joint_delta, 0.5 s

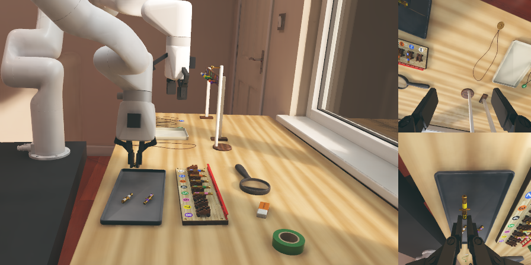R joints 100 29 -47 114 16 60 -35, 327 54 71, -4 -25 -97, 98 -17 0, 8. L joints 91 -42 -69 127 -40 75 -127, 467 274 211, 0 0 -100, -21 98 0, 89. Camera 293 -813 392, 22 94 -27, 98 -21 5

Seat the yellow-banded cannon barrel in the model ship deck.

R470497456515552524623492
